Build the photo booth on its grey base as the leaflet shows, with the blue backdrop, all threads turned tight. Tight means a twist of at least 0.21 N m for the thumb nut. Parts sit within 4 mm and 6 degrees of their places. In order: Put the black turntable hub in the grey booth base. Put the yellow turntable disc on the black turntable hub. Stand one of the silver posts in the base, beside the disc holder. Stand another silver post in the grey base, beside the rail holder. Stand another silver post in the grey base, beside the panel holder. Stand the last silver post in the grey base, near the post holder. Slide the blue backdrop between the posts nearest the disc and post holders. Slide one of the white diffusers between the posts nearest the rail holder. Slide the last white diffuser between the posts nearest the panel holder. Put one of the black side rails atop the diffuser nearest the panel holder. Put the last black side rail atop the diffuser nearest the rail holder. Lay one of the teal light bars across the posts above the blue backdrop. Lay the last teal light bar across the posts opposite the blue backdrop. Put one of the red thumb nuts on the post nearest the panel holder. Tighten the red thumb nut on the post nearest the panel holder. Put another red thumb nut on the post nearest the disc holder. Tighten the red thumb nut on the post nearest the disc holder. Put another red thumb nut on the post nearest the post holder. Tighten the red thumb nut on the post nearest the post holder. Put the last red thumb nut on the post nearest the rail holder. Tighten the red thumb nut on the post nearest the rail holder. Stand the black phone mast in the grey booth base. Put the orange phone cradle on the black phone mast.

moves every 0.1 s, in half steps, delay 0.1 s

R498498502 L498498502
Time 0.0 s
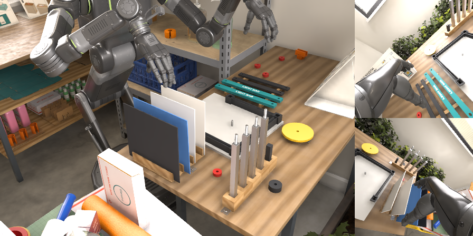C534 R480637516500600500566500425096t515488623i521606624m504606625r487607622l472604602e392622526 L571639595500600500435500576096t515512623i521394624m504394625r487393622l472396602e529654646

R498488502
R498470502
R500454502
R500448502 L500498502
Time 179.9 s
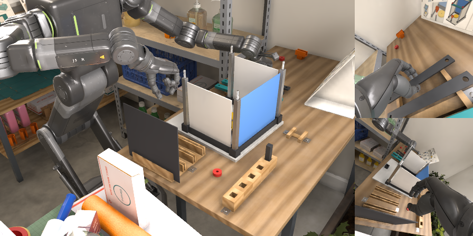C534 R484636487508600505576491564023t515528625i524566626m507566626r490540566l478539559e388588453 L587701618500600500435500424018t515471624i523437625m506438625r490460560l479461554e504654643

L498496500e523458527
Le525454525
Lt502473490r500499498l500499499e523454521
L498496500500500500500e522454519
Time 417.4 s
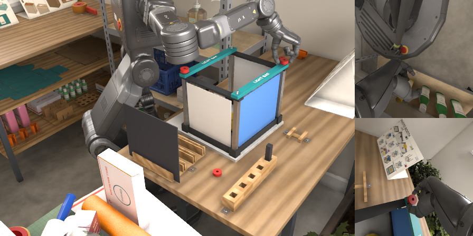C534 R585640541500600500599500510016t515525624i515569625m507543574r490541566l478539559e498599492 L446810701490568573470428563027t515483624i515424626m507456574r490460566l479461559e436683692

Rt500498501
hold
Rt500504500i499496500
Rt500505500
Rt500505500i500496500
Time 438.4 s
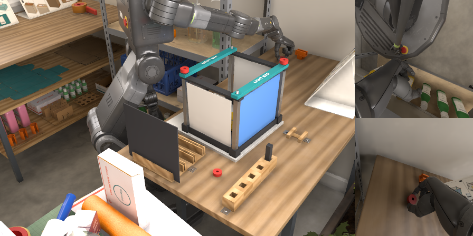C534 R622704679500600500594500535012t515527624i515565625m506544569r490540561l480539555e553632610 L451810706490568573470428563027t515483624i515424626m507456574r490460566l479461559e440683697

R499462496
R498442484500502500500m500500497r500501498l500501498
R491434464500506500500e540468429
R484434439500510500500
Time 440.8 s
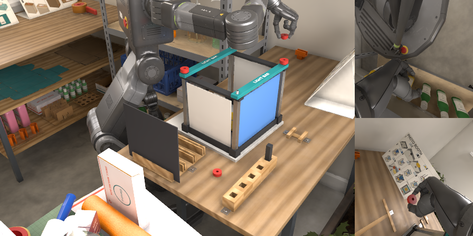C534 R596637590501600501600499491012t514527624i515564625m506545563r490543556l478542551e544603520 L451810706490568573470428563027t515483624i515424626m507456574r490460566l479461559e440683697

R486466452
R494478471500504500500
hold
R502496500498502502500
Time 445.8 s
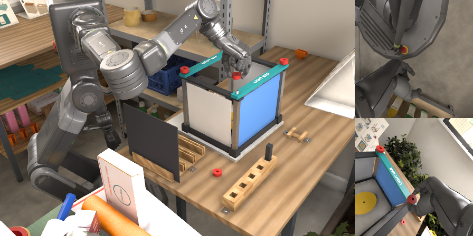C534 R539632501501600500595499469012t515527624i515565625m506545563r490543556l478542551e462602452 L396810656490568573471428563027t515483624i515424626m507456574r490460566l479461559e385683648

R503522476498504500500
R503518492
R502508500
hold
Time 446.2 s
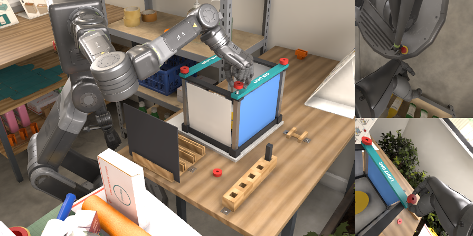C534 R539636494501600500594499466012t515528624i515565625m506545563r490543556l478542551e458602450 L396810656490568573471428563027t515483624i515424626m507456574r490460566l479461559e385683648

hold
hold
R499498504
R497500506498500498500
R497504506
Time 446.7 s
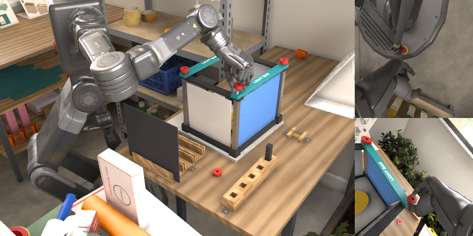C534 R539636494501600500594499466012t515528624i515565625m506545563r490543556l478542551e458602450 L396810656490568573471428563027t515483624i515424626m507456574r490460566l479461559e385683648

R497510504
R500512502
R502512502i502486496
R502510502
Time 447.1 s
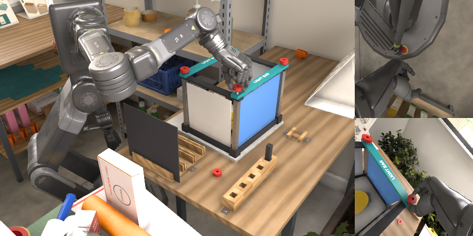C534 R539638494502600499594498466012t515528624i515565625m506545563r490543556l478542551e457602450 L396810656490568573471428563027t515483624i515424626m507456574r490460566l479461559e385683648

R501508504
R501504504
hold
hold
R501502504500510500500t501506498i501493498
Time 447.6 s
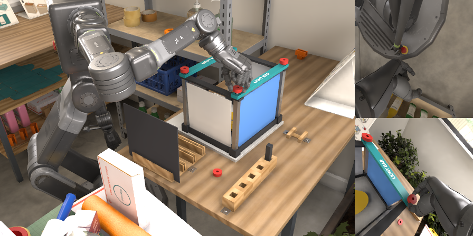C534 R539639494502600499594497466012t515528624i515565625m506545563r490543556l478542551e457602450 L396810656490568573471428563027t515483624i515424626m507456574r490460566l479461559e385683648

R501502504500522500500t500501500i500500501
R501502504500544502500t500501500i500499500
R501502504500562502500t501499500i500501500
R501502504500566502500t501499500i500501499
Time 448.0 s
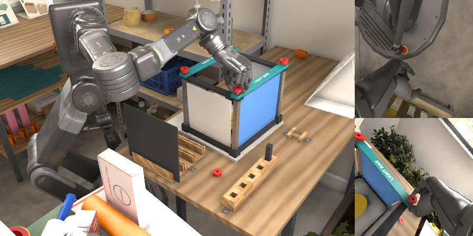C534 R539639494502600499588498453014t514527624i515567626m506545563r490543556l478542551e460602451 L396810656490568573471428563027t515483624i515424626m507456574r490460566l479461559e385683648

R501500504500550500500t501498500i500502500
R502498502500508500500t501496500i500503500
R502498502498462500500i500503500
R500498500500420500500t500499500m500500502r500499501l500499501
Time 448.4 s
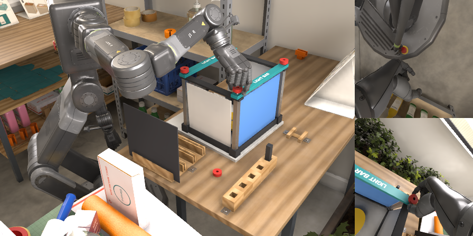C534 R539640495502600499569498428018t515524624i515569626m506545563r490543556l478542551e468604455 L396810656490568573471428563027t515483624i515424626m507456574r490460566l479461559e385683648

R500498502500398500500m500499506r500499502
R500496502500392500500r500498506l501498505
R502496502500392498500t500499500m500500506r500499504l501499504e434496477
R504498503502396498500t500499500m500500506r500499506l501498504 Le500500500
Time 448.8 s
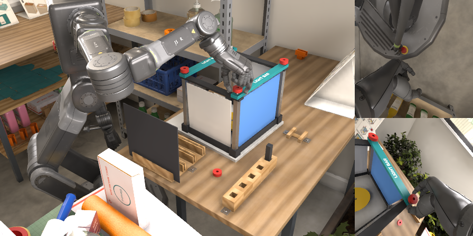C534 R539640494501600499598499481019t515523624i515572626m506544568r490542558l478540553e454601449 L395810656490568573471428563027t515483624i515424626m507456574r490460566l479461559e385683648

R504498503502400498500r500499505l501499503
R504496503502404498500
R504498503502402498500m500500501l500500502
R504498503502400498500r500500501
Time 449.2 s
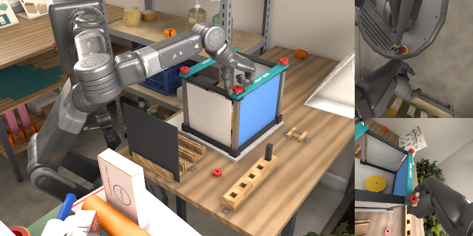C534 R539640494501600501588499548020t515522624i515572626m506543573r490540565l479539558e449601447 L396810656490568573471428563027t515483624i515424626m507456574r490460566l479461559e385683648

R502498502500394498500l500500501
R502496502500390498500
R501498504500386500500
R501498504500386500500t501502501i500496500e598504549
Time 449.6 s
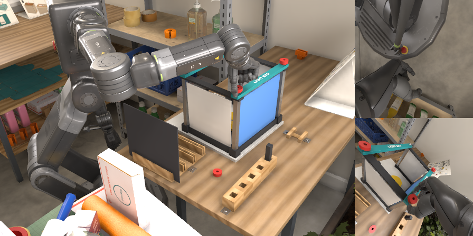C534 R539639494501600502536498593020t515522624i515572626m506543574r490540566l479539559e460602451 L396810656490568573471428563027t515483624i515424626m507456574r490460566l479461559e385683648

R501500504500400500500t501504501i500494500
R501498504500428500500t500504500
R500500502498482502500t500503499i500496499
R500500500496538501500t500508498i500493498m500500499r500500499l500501499
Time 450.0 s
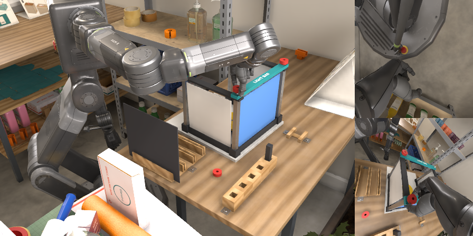C534 R539639495500600504471496596015t515525625i515567626m506543574r490540566l479539559e476603460 L396810656490568573471428563027t515483624i515424626m507456574r490460566l479461559e385683647

R498498500498582502500t500512497i501489497m500500497r500500497l501500497
R498498500500604500500t502513497i502488497l501500497
R500498502500614500500m500500497r500500497l501501497
R500498502500616500500m500500497r500500497l501500498
